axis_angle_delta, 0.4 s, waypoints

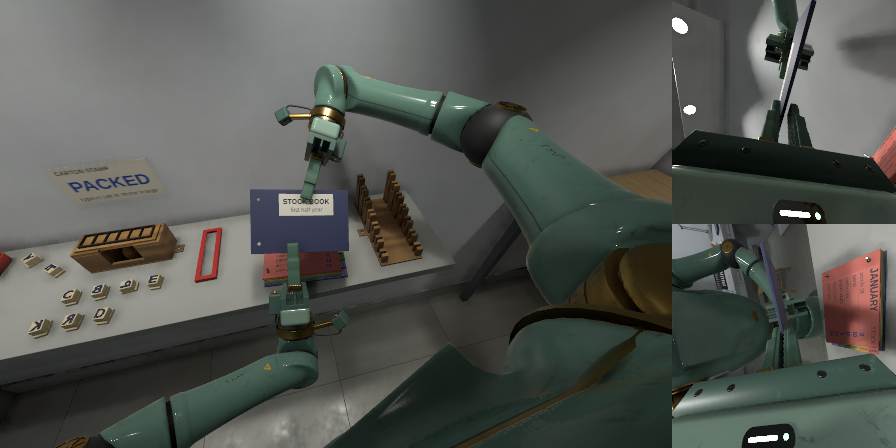R 470 -202 218, -47 62 -63, 66 -23 -72, 3. L 420 -139 149, 62 -37 69, 66 -23 -71, 12. Base. Head -33 46. Camera 134 -45 514, 58 -38 -72, -55 -83 0

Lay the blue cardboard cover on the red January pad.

right position: 0.0 0.0 0.0; gripper: 0.0
left position: 0.0 0.0 0.1; rotation: 0.50 0.87 -0.04 0.2; gripper: 0.0
base: 0.0 0.0 0.0
